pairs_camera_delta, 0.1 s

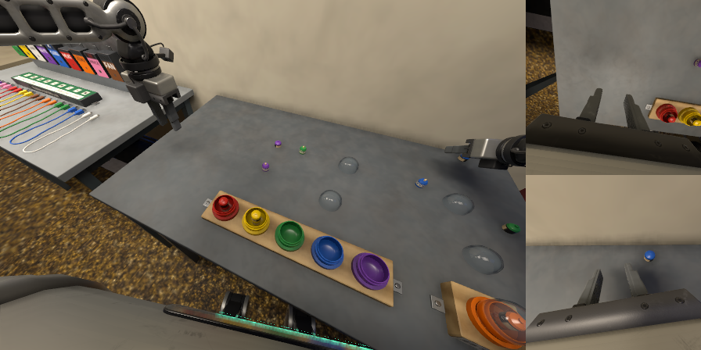R 587 -73 523, 12 -14 98, 99 13 -10, 40. L -250 -140 467, 0 64 77, 89 36 -29, 40. Base. Head 10 51. Camera 430, 0 -63 -77

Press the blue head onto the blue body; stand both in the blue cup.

R: position x=+54 y=-10 z=+17 rotation rx=+1.5 ry=+3.4 rz=+3.3 | L: position x=+0 y=+0 z=+0 | base forward=+0 left=+0 turn_left=+0.0 | head pan=-0.1 tilt=-0.1
